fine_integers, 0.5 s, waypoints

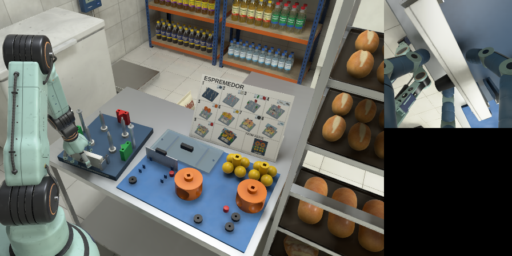R 317 237 58, 13 -3 -99, 65 -76 11, 51, tips 0 -35 146, 30 17 146, -27 16 146. Base. Camera -236 -592 1022, 65 37 -66, 50 -87 1
31670,23745,5791,28708,10672,1665,5119,0,-3467,14593,2977,1710,14625,-2736,1618,14615,0,0,0

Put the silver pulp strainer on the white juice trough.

31862,23507,11106,28528,11249,1564,3341,0,-2447,14448,1872,1048,14316,-1752,1026,14342,-2,5,0
